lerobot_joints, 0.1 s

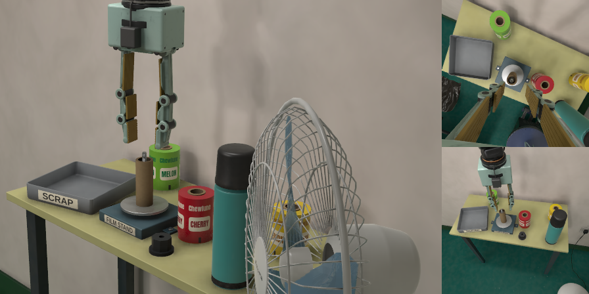R joints -33 58 86 0 37 -162, 770 477 193, -1 -1 -100, 25 -97 1, 58. Torso joints 225. Camera -95 -478 590, 71 63 -31, 67 -74 3
{"j1.pos": -32.8, "j2.pos": 57.9, "j3.pos": 86.3, "j4.pos": -0.1, "j5.pos": 36.7, "j6.pos": -161.9, "grip.pos": 33, "t1.pos": 225.0}

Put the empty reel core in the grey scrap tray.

{"j1.pos": -33.2, "j2.pos": 60.4, "j3.pos": 84.2, "j4.pos": 0.4, "j5.pos": 35.5, "j6.pos": -161.8, "grip.pos": 33, "t1.pos": 224.9}
